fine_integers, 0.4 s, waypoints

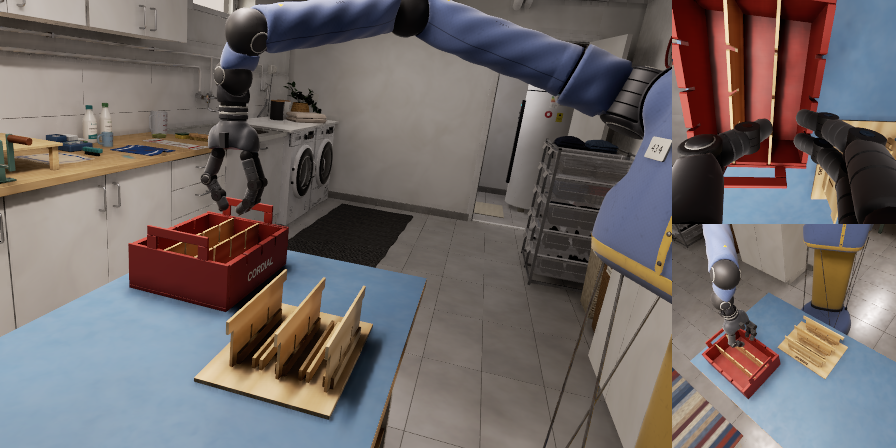R 941 -260 1047, -5 5 -100, -93 37 6, 26, tips 0 -25 176, 15 23 178, -15 23 178. Camera 847 785 1330, -12 -95 -29, -99 10 10
94134,-25970,104740,17530,-25925,-1109,2555,0,-2490,17623,1517,2306,17787,-1517,2325,17815

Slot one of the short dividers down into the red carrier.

89407,-10211,105362,19376,-27757,-4570,2569,0,-2502,17621,1517,2323,17782,-1517,2342,17811
